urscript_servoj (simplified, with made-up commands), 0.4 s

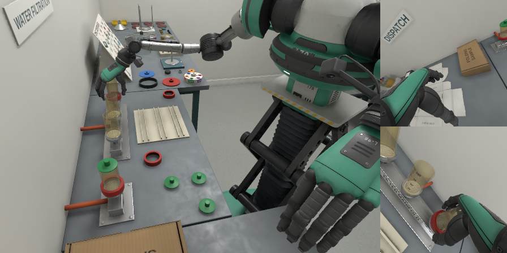R joints 2 47 17 87 48 -61 -12, 467 -553 93, 0 -10 -100, 100 -7 1, 66, tips 15 6 124, 21 87 125, 4 87 125, -12 87 122, -27 90 109. L joints 102 82 -93 130 66 -69 52, 439 270 287, 1 0 -100, -100 0 -1, 96, tips 15 12 123, 21 -106 124, 4 -106 125, -13 -107 122, -28 -104 102. Torso joints 327. Camera 714 330 585, -48 -64 -60, -82 57 3
right: servoj([0.0298, 0.8230, 0.2984, 1.5120, 0.8338, -1.0667, -0.2170])
right: rq_move(79)
right: set_thumb([0.015, 0.006, 0.124])
right: set_index([0.021, 0.087, 0.125])
right: set_middle([0.004, 0.087, 0.125])
right: set_ring([-0.012, 0.087, 0.122])
right: set_little([-0.027, 0.090, 0.109])
left: servoj([1.7722, 1.4381, -1.6205, 2.2690, 1.1474, -1.2067, 0.9104])
left: rq_move(0)
left: set_thumb([0.015, 0.012, 0.123])
left: set_index([0.021, -0.106, 0.124])
left: set_middle([0.004, -0.106, 0.125])
left: set_ring([-0.013, -0.107, 0.122])
left: set_little([-0.028, -0.104, 0.102])
set_torso([0.327])

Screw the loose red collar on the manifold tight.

right: servoj([0.3643, 0.9261, 0.1169, 1.0231, 1.4293, -1.3492, -1.3674])
right: rq_move(78)
right: set_thumb([0.014, 0.006, 0.124])
right: set_index([0.021, 0.088, 0.125])
right: set_ring([-0.012, 0.088, 0.122])
right: set_little([-0.027, 0.089, 0.109])
